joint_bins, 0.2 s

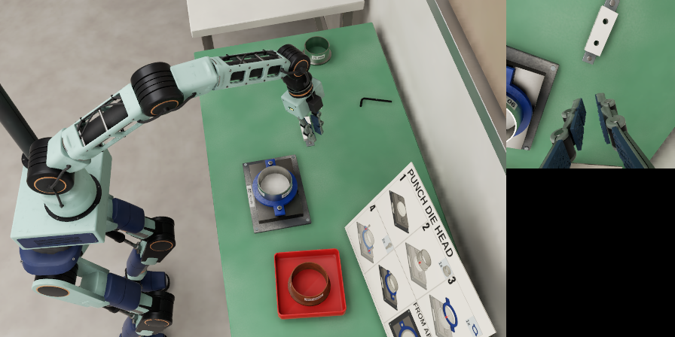R joints -4 51 25 68 -31 57 81, 677 167 122, 19 -5 -98, 72 69 10, 19. Torso joints 339. Base. Camera 561 -768 1446, -4 53 -85, 100 -5 -8

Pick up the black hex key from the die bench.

120 148 132 93 113 135 75 34 128 128 128 128
